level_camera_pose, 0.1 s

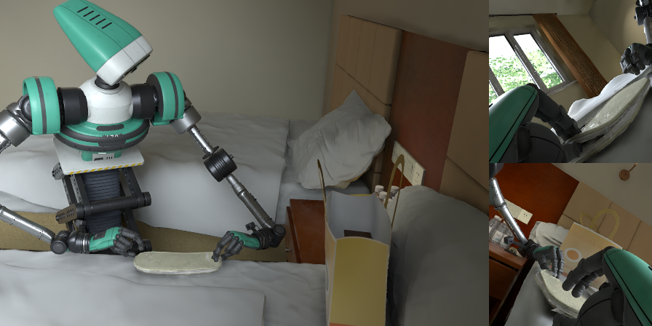R -298 786 1348, 79 60 13, 61 -79 -7, 29, tips 16 24 124, 21 70 126, 4 68 125, -10 40 66, -22 39 60. L -42 794 1335, -67 56 -48, 46 83 32, 0, tips 13 -37 125, 20 -52 126, 6 -51 127, -10 -43 56, -22 -42 50. Camera 819, 2 34 94, 100 -5 0
R426697587579560513561421493029t500500500i500500500m500500500r500500500l500500500 L489699584433556452546583532000t500500500i500500500m500500500r500500500l500500500

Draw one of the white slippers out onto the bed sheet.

R426697587580559512560421491029l500500499 L489700584433557453547582533000t506469486i500516493m498517490r500501500
